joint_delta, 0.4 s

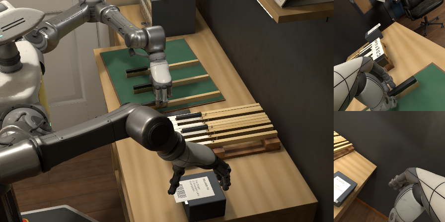R joints 47 128 -35 123 111 -54 25, 471 -512 287, 0 0 -100, 100 0 0, 104, tips 9 -10 133, 25 112 135, 7 113 135, -11 113 131. L joints 62 67 -58 128 96 -56 -15, 517 131 43, -1 0 -100, -8 100 0, 17, tips 16 -34 134, 26 -67 136, 7 -67 135, -11 -43 71. Torso joints 593. Base. Camera 228 -1284 1152, 17 76 -63, 97 -23 -1

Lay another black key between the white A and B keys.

L500500500500500500500488t501493500i500508500m500505500r500500499 B500500500
